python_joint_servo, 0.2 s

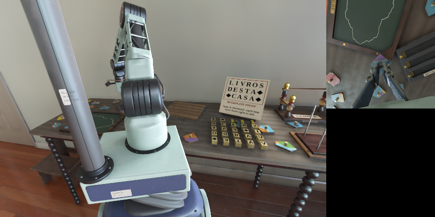R joints -1 45 23 90 -21 49 -70, 559 160 83, 1 1 -100, 98 19 1, 11. Torso joints 337. Base. Camera -397 -31 488, 91 -6 -42, -9 -99 -7
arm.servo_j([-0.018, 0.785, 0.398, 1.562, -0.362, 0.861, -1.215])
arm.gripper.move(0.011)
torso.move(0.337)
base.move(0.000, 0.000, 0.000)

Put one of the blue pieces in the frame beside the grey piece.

arm.servo_j([-0.113, 0.778, 0.341, 1.547, -0.301, 0.867, -0.951])
arm.gripper.move(0.007)
